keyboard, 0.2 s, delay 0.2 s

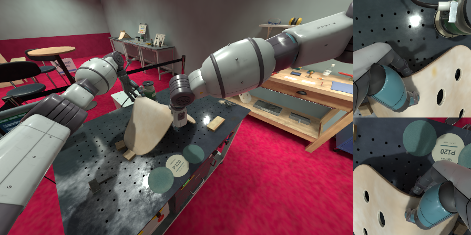R -17 402 497, -35 50 79, 21 87 -45, 16, tips 23 48 152, 30 78 154, 6 91 152. L -235 406 699, 80 53 -27, 51 -85 -14, 18, tips 22 -47 152, 30 -80 154, 6 -91 152. Base. Head -8 40. Camera 1493, 0 65 76, 100 0 0

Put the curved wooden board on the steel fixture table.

R> z39 thumb -1 -14 1 index -1 11 1 middle -1 12 2 L> z36 thumb 0 14 1 index 0 -10 1 middle 0 -9 2
